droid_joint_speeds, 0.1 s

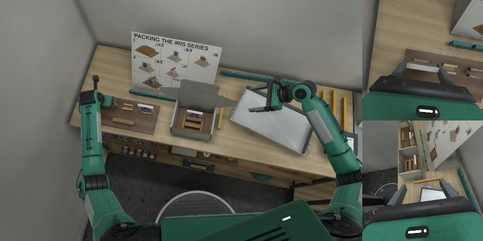R joints 27 42 -27 99 83 -73 -50, 596 -214 255, 18 69 -70, 97 -24 1, 90. L joints 27 26 -7 64 34 -68 -21, 703 452 68, 39 -9 -92, -24 -97 -1, 76. Torso joints 827. Base. Camera 163 126 1270, 33 -3 -94, -4 -100 2

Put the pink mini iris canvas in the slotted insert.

[0.00, 0.00, 0.00, 0.00, 0.00, 0.00, 0.00, 0.18, -0.01, 0.03, 0.01, 0.12, 0.01, -0.10, 0.05, 0.34, 0.000, 0.000, 0.000, 0.00]
